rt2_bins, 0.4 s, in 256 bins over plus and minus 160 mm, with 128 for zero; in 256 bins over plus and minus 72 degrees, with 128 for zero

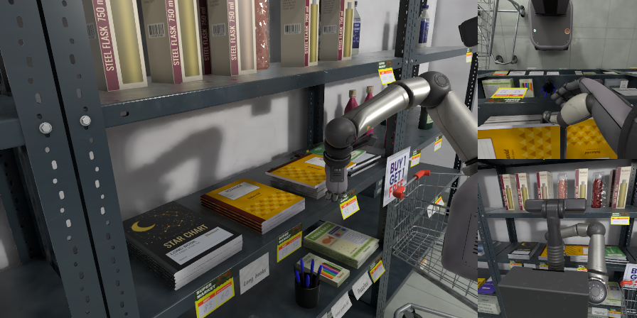R 402 8 81, 52 -66 -53, -33 42 -85, 27, tips 12 20 105, 18 59 105, 3 60 105, -10 59 102. Base. Camera -24 776 459, 69 -65 -32, -70 -71 -5

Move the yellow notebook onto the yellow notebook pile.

0 154 137 120 128 128 121 171 128 128 128 128 128 128 128 128 128 128 128 128 128 128 128
